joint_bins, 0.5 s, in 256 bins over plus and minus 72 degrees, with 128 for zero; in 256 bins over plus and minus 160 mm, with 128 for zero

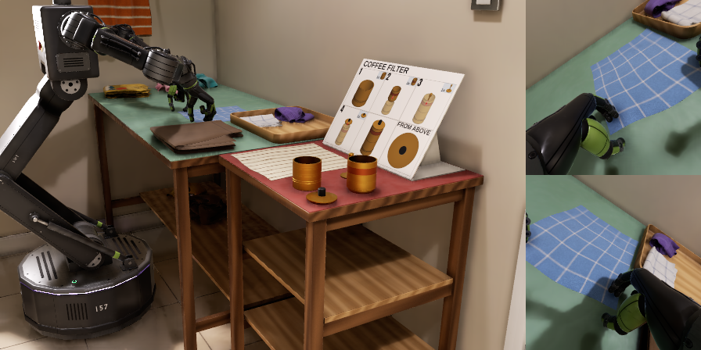R joints 60 54 -81 118 42 -65 73, 442 -169 799, -13 15 -98, 99 1 -13, 39, tips 15 20 124, 24 74 125, 6 73 125, -10 40 66, -22 39 60. L joints 78 34 -103 114 41 -69 96, 441 60 799, -12 -14 -98, -99 -1 12, 38, tips 15 -20 124, 24 -73 125, 6 -73 125, -10 -40 66, -21 -39 59. Torso joints 379. Base. Camera -262 -2078 1243, 43 85 -31, 89 -46 -1

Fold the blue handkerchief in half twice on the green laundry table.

128 128 128 129 127 128 129 104 128 128 128 128 128 128 128 129 129 128 128 128 128 128 128 128 128 128 129 127 127 129 103 128 128 128 128 128 128 129 127 129 128 128 128 128 128 128 128 127 128 128
